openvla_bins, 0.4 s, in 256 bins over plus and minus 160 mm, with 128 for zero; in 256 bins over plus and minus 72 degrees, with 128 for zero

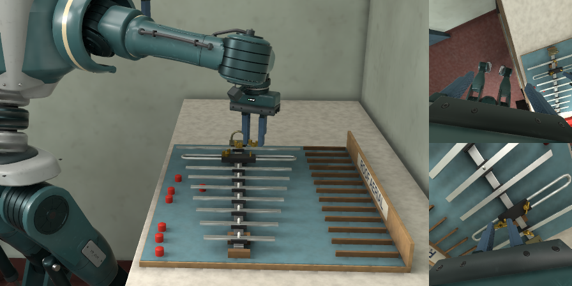R 95 -8 1396, -1 94 34, -91 -15 38, 27. L -226 -315 1519, 0 94 34, 82 20 -54, 110. Base. Camera 564, 0 -94 -34

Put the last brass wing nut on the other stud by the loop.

125 128 134 128 122 126 1 128 128 128 128 128 128 255 128 128 128
